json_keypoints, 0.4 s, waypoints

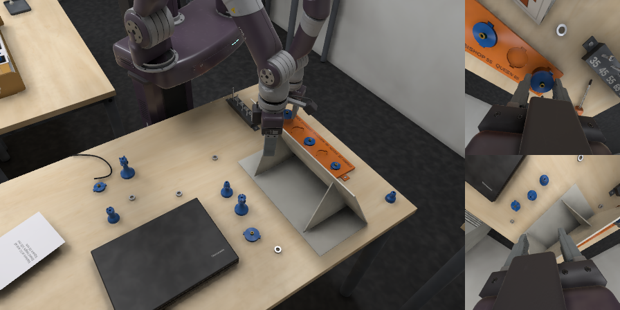R 461 -197 276, -1 1 -100, -60 80 1, 62. L 330 162 56, -1 -1 -100, -99 -15 1, 46. Base. Camera 774 -767 942, -40 53 -75, 80 60 0
{"right": {"points": [461.9, -198.3, 396.4, 485.5, -230.1, 275.9, 436.5, -164.1, 276.9]}, "left": {"points": [330.7, 162.8, 176.0, 297.2, 157.2, 56.2, 362.8, 167.1, 55.8]}, "base": [0.0, 0.0, 0.000]}

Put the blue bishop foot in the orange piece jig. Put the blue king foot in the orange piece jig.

{"right": {"points": [489.5, -274.0, 266.8, 508.9, -310.1, 146.7, 470.0, -237.6, 146.8]}, "left": {"points": [330.8, 162.8, 176.0, 302.0, 158.0, 56.2, 358.2, 166.4, 55.8]}}
